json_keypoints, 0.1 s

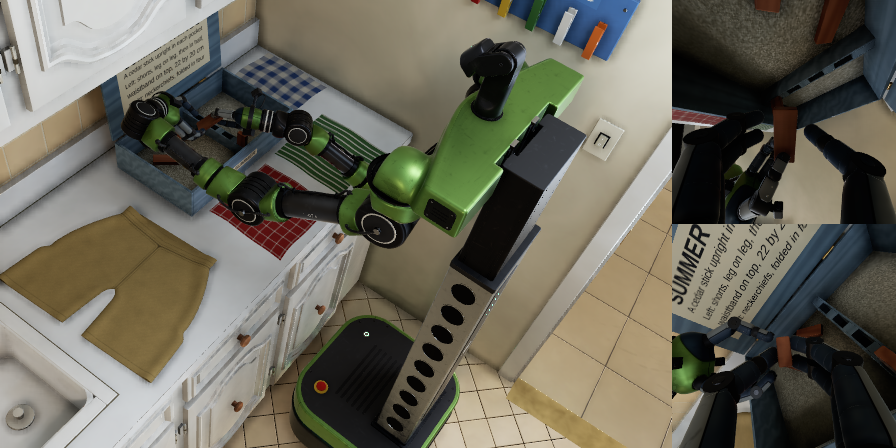R 701 64 183, 88 10 -46, -26 -72 -65, 9, tips 0 -12 144, 12 13 146, -12 14 146. L 741 111 165, -25 -68 -68, 77 -57 28, 44, tips 0 31 145, 12 -30 147, -12 -30 146. Base. Camera -259 1169 1539, 28 -58 -77, -79 -59 15
{"right": {"points": [595.3, 51.9, 238.9, 704.8, 73.9, 192.7, 697.3, 53.4, 174.2], "thumb": [0.0, -12.4, 144.5], "index": [11.5, 13.1, 146.5], "middle": [-11.5, 13.6, 145.9]}, "left": {"points": [771.6, 192.9, 247.3, 765.9, 92.8, 174.0, 716.6, 129.0, 156.2], "thumb": [0.0, 31.0, 145.2], "index": [11.5, -29.8, 146.6], "middle": [-11.5, -29.8, 146.3]}, "base": [0.0, 0.0, 0.000]}

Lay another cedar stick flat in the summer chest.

{"right": {"points": [607.7, 37.2, 245.3, 711.4, 58.1, 187.7, 706.3, 42.4, 176.4], "thumb": [0.0, 0.4, 138.7], "index": [11.5, 0.5, 141.6], "middle": [-11.5, 3.5, 141.7]}, "left": {"points": [780.2, 217.3, 271.5, 774.6, 117.3, 198.2, 725.3, 153.4, 180.3], "thumb": [0.0, 31.1, 145.2], "index": [11.5, -29.8, 146.5], "middle": [-11.5, -29.4, 146.2]}}
